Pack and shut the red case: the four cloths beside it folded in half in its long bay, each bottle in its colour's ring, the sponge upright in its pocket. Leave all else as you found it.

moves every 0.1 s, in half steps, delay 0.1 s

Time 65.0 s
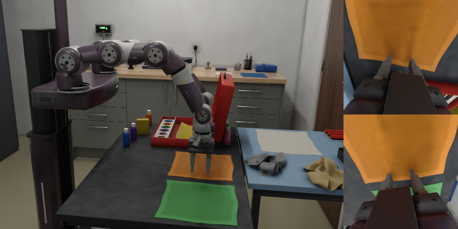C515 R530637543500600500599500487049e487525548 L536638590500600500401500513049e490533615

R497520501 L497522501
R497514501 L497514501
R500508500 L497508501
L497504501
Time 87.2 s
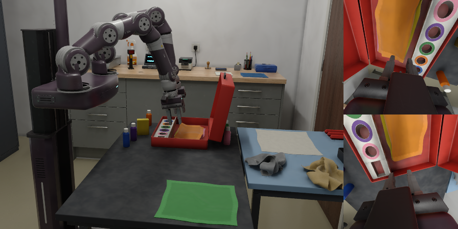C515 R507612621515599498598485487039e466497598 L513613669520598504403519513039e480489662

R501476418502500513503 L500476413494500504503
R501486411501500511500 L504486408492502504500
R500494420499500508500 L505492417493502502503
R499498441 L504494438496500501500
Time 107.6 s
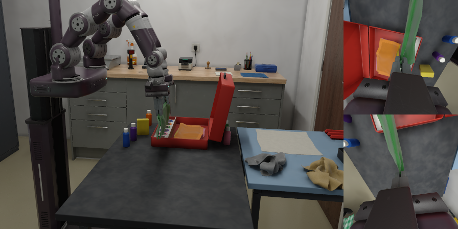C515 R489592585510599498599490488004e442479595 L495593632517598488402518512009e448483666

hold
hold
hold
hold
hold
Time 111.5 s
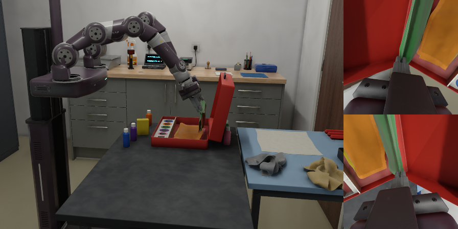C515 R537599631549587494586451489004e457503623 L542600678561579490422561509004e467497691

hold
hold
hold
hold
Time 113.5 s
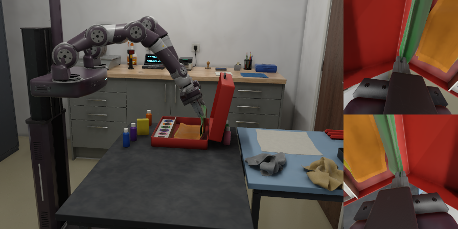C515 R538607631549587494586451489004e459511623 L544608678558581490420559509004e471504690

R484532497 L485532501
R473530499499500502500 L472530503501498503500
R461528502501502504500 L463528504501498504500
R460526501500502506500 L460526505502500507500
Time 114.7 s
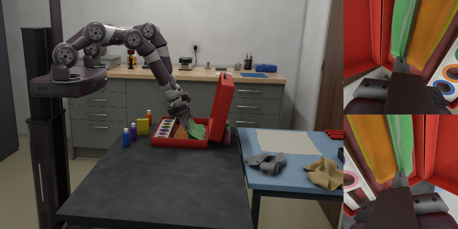C515 R521624633543590495590457489004e455517625 L527625681550586492414550511004e472510690

R461522502499500504500 L463522504502500507500
R466520499499500504500 L467522503502498505500
R469520498 L472520503502498505500
R475516498 L476516502501500504500
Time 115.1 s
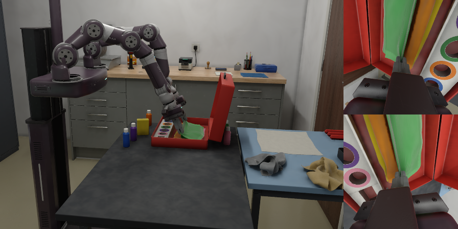C515 R514629634540591495591459489004e453519626 L520630682546588492412547511004e472512690

R482514498499500502500 L480512502501500504500
R486510497 L487508502501500504500
R491506497 L492506499
hold
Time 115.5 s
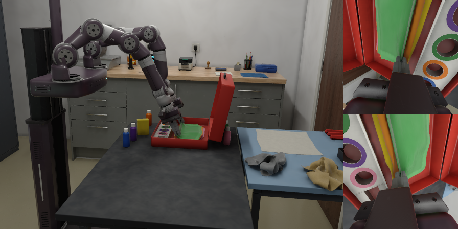C515 R511632634539592496591460488004e451521626 L516633682544590492411544511004e473514690

R495500496 L496500501
hold
hold
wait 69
R495500496499500502513 L498498499502498501513
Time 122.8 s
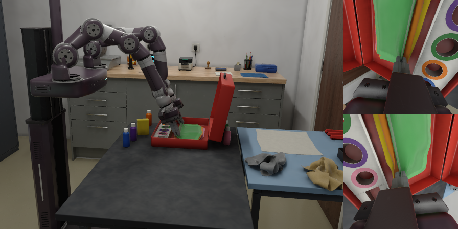C515 R511632634539592496591460488004e451521626 L516633682544590492411544511004e473514690

hold
hold
hold
hold
hold
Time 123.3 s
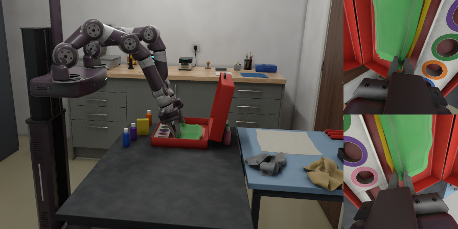C515 R510632634538592495591461489017e451521626 L516633682543590493411544511017e473514689

L496498499
R496494499 L494494498
R492486499500500500503 L492488499499500502503
R485476499501500503500 L487476502
R480466502500500506506 L482464502501500504503
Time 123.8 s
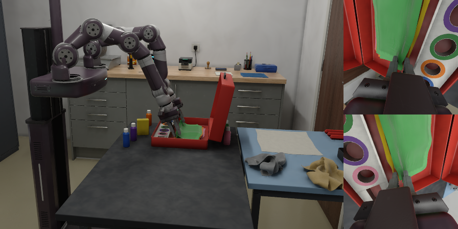C515 R509630634538592496592462488020e451518626 L515631682543590493410543511020e472511690

R482460502501500509500 L480460502502500507500
R485456501502500511505 L485458501501500504505
R487456500504500512500 L487456500500500506500
R487458500506500513500 L489456501502500511500
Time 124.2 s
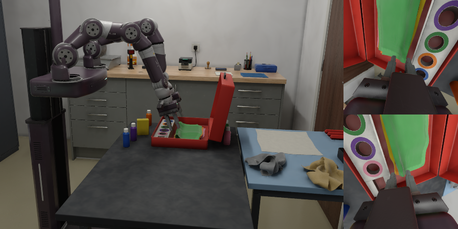C515 R507622634532595497594468488028e453510627 L512624683540591493409540511028e470505690

R487466500507500511500 L492462499503500516500
R489474501506500508500 L494472500503500516500
R494484500 L496484501502500511500
R497494501501500503503 L500492500501500504503
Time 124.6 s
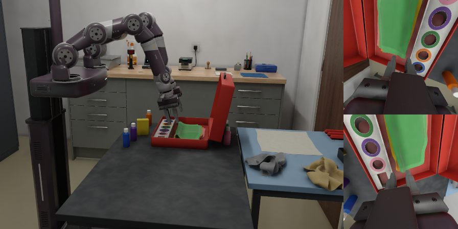C515 R505616634526597500596474487028e456500625 L510617683530595495405530512028e466497690

hold
L498500499
R498498499
hold
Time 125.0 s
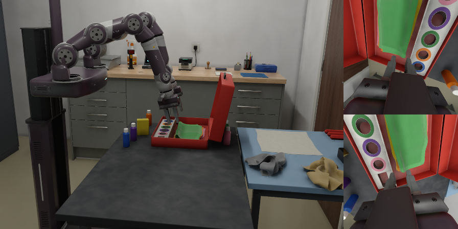C515 R505616634525597501596475487031e456500625 L511617683529595495405530512031e467497690

hold
hold
R498498499
hold
hold
R497498497
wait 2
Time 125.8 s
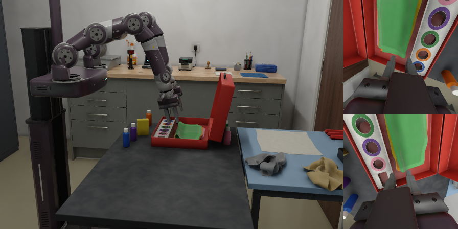C515 R505616634525597501596475487031e456500625 L511617683529595495405530512031e467497690

hold
R496496494 L496496501501500503500
R491490489501502503500 L492492504501500504504
R485484476502506507500 L485486506502500505500
R478478465501510511504 L480482508502500507508
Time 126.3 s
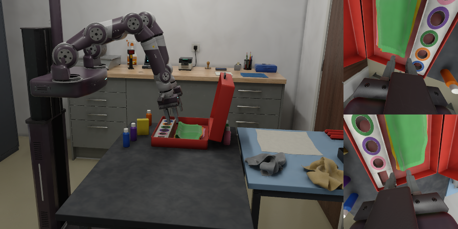C515 R504615632524597501596476486031e456498623 L510616683527596495405528512035e466496691

R471470450501514515500 L473478512503500510500
R466462440502518518503 L468476514502500511505
R462462432502520518500 L461474516502500513500
R458466426502522518503 L458474517503500516504
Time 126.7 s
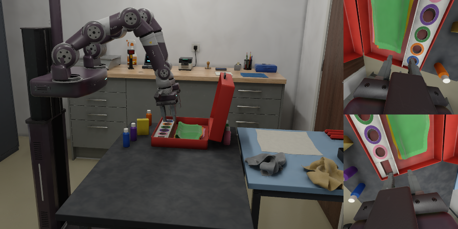C515 R500609623515599500596485477038e454493618 L505612685522598497403522512046e464492692

R456474426502524513500 L456480519504500514500
R456482426501528511504 L454486518502500511503
R455488427499528508500 L454492518501500511500
R456490430500528506503 L454498518501500511503
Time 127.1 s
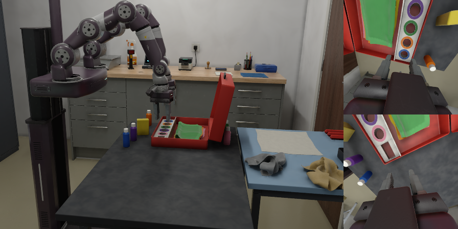C515 R491604608506600500592495461045e451488608 L497608689513599498402513512053e461487694

R456492432501530504500 L454500518501500509500
R456494432501532504504 L452500517502500507500
R456494432499532504500 L452500517502500507500
R457494434499532504503 L450500517502500507504
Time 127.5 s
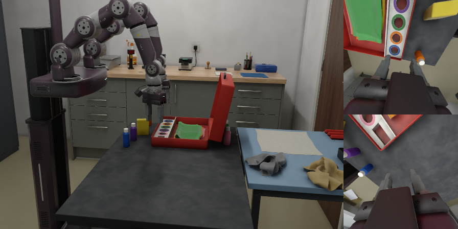C515 R483603594502600501581498442052e448484598 L487608693506600499401507513056e459485696

R456494436499534502500 L450502517502500507500
R458496439499534502503 L452504517501500504500
R458498443499532502500 L452506515501500504500
R464498450499530502500 L457506515501500504500
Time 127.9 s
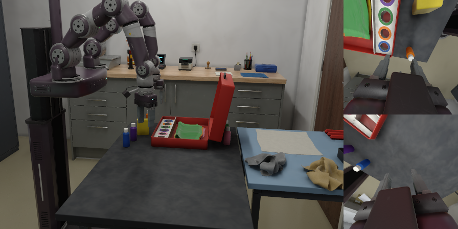C515 R473602579501600501563500423058e442482588 L476609697502600500401502513060e458483698

R470498458499526502500 L462506512
R475498468499522502500 L470504509
R482498479497514501500 L479502506
R489498488498508499503 L488502504
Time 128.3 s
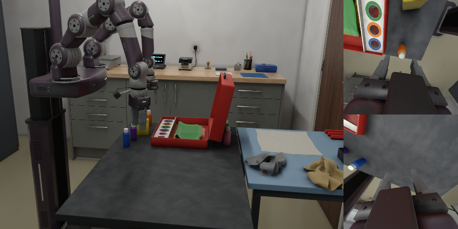C515 R468602571500600501550501413058e440482583 L469610699500600500401500513060e457483699

hold
R498498499500502500500
L497498501
hold
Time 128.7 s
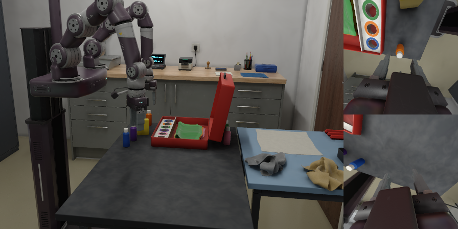C515 R467602570500600500547500411061e439481582 L468610699500600500401500513060e458484700

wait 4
L498500499
hold
hold
hold
L499502502
L501506503500500500496
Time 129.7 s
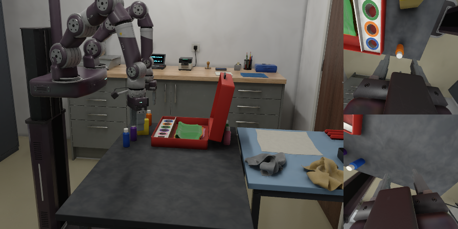C515 R467602570500600500546500411061e440481582 L468610699500600500401500513060e458484700

L501514503
L502522505500500500497
Re502500501 L502528505e511530504
Re502500501 L501532504e512534502
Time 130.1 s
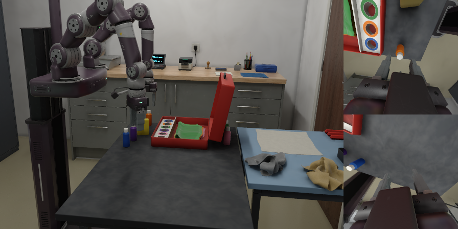C515 R467602570500600500546500411061e440481582 L469614699500600500401500513052e460488700

L499534502
R497498501 L499534502
L499536502
L497538501
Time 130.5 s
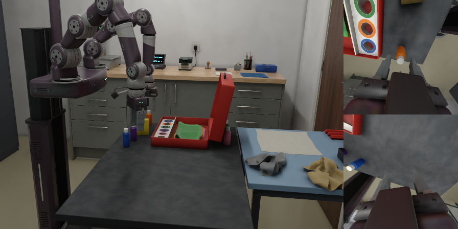C515 R467602570500600500546500411061e440481582 L469622700500600500401500513052e464495700

L498536499
L500532500
L497524501
L497514501
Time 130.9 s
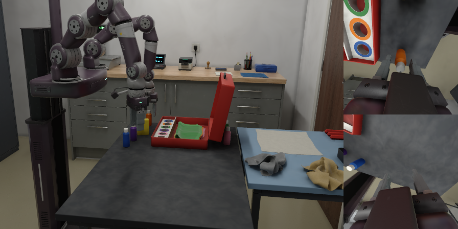C515 R467602570500600500546500411061e440481582 L469629700500600500401500513052e467501700

L497506501
hold
hold
L498498499500500500496
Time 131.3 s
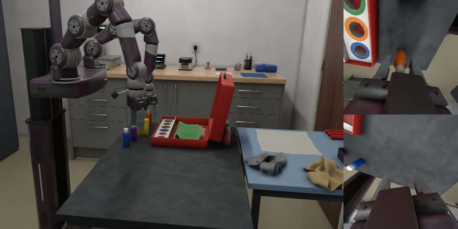C515 R467602570500600500546500411061e440481582 L469631700500600500401500513052e467503700

hold
L500498500500500500496
hold
L497498501500500500496
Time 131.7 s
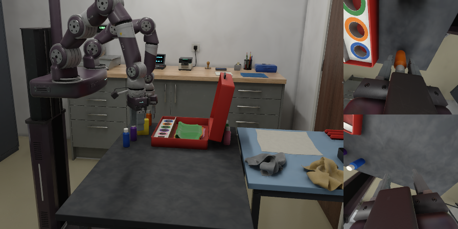C515 R467602570500600500546500411061e440481582 L469631700500600500401500513044e467503700

hold
L497498501500500500496
hold
L500500500500500500496
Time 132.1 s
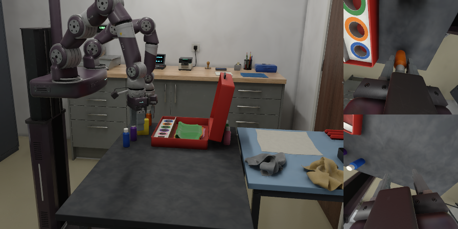C515 R467602570500600500546500411061e440481582 L469631700500600500401500513036e467503700

hold
L497498501500502500496
L497498501
hold
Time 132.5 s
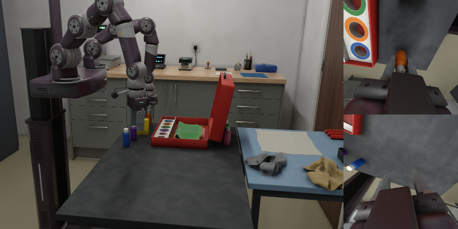C515 R467602570500600500546500411061e440481582 L469631700499600500401499513031e467503700

L498498499498498499496
hold
L499498502500500500500
hold
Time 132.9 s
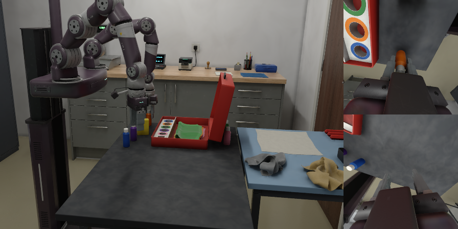C515 R467602570500600500546500411061e440481582 L469631700500600500401500512030e467503700

hold
hold
L498494499
L498490499
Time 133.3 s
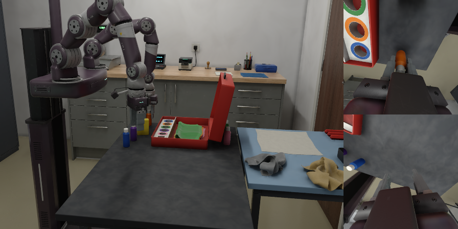C515 R467602570500600500546500411061e440481582 L469631700499600500401499513030e467503700

L497480501
L499472502
L500464500501500498500
L503460497
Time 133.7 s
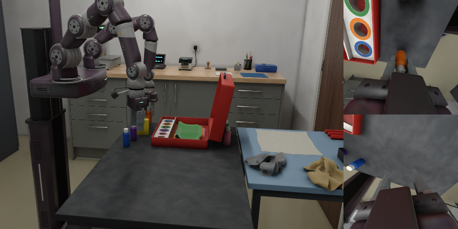C515 R467602570500600500546500411061e440481582 L469626700500600500401500513030e466500700

L506456496
L510456495
L513462494
L518468491
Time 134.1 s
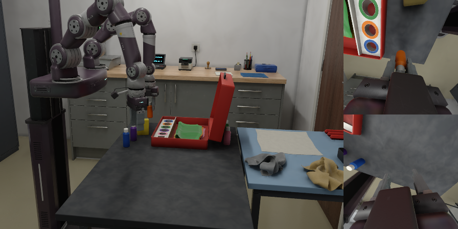C515 R467602570500600500546500411061e440481582 L471618699501600500401501513030e462492700

L525474483
L534476476
L538480469
L541486467
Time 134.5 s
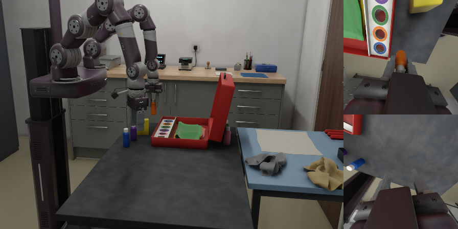C515 R467602570500600500546500411061e440481582 L478612694500600501401500513030e459487696

L541494467
L543500468
L543504468
L542506470
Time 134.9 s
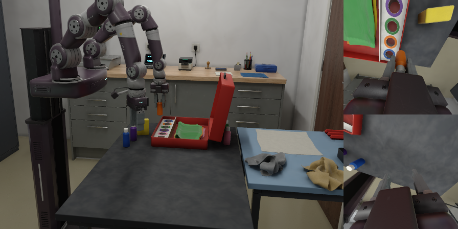C515 R467602570500600500546500411061e440481582 L487612687500600501401500513030e461490691

L536508474
L530512481
L519520488
L511526493
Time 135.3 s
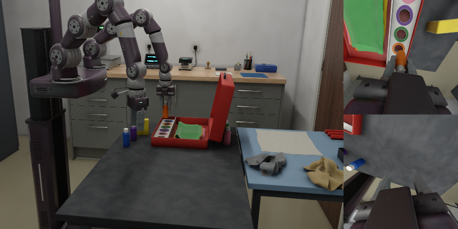C515 R467602570500600500546500411061e440481582 L494615683500600500401500513030e463493689

L507526498
L502526501
L500518500
L497512501
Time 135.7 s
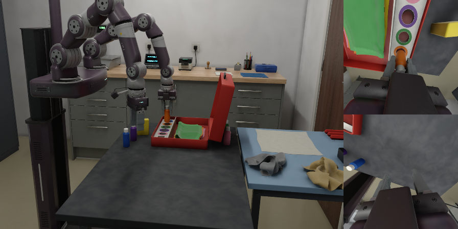C515 R467602570500600500546500411061e439481582 L495621682500600500401500513030e466500688

hold
hold
hold
L500498500
L500500500
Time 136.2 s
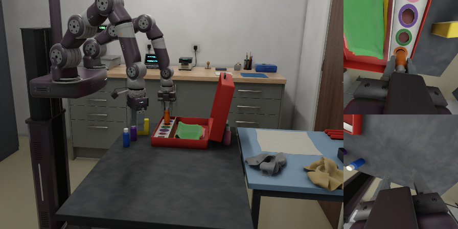C515 R467602570500600500546500411061e440481582 L495622682500600500401500513030e467500688

L499502502
L499504502
L499506502
L499506502
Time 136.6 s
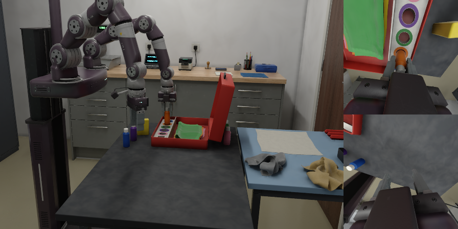C515 R467602570500600500546500411061e440481582 L495623682500600500401500513030e467501688

L497508501
L497510501
L497512501
L497512501
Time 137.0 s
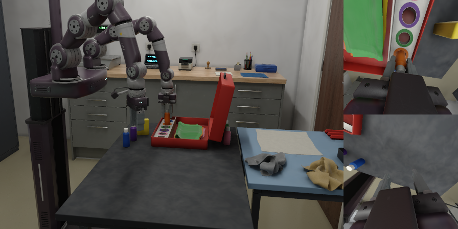C515 R467602570500600500546500411061e440481582 L495625682500600500401500513030e468503688

L497512501
L500512500
L500512500
L497512501
